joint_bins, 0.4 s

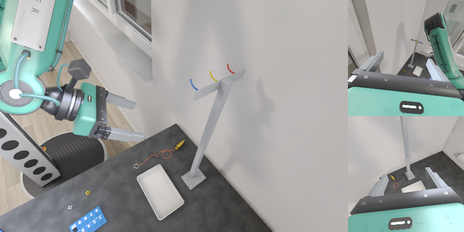R joints 139 25 88 133 113 86 -146, 227 -681 424, 73 -41 -54, -45 -89 7, 95. L joints 96 10 -39 122 -109 73 41, 361 -121 765, 29 -93 -22, -96 -29 -5, 110. Torso joints 758. Camera 93 -923 756, 49 43 -76, 72 -69 8

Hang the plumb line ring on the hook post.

105 149 174 131 154 108 106 160 128 128 128 128 128 128 128 255 127
